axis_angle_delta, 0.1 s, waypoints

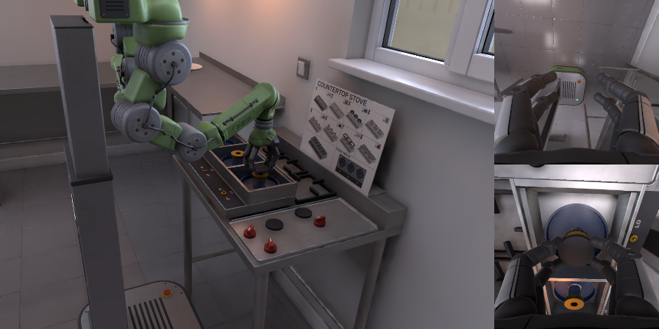R 427 -127 123, 0 0 -100, -100 -6 0, 39, tips 19 -27 146, 18 28 146, -18 27 146, -18 -27 146. L 90 454 121, 0 0 -100, 100 6 0, 60, tips 18 38 147, 18 -38 146, -18 -38 146, -18 38 146. Base. Camera -189 -1215 728, 41 80 -43, 90 -44 5

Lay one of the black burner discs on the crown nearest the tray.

right position: 0.0 0.0 -0.2; rotation: 0.46 0.31 0.83 0.4; gripper: 2.4; thumb: -0.1 1.6 -0.5; index: 0.0 -2.3 -0.8; middle: 0.0 -2.4 -0.8; ring: 0.0 2.2 -0.8
left position: 0.0 -0.1 0.0; rotation: 0.00 -0.41 -0.91 0.1; gripper: 6.0; thumb: 0.0 0.0 0.0; index: 0.0 -0.1 0.1; middle: 0.0 -0.1 0.1; ring: 0.0 0.1 0.1
base: 0.0 0.0 0.0
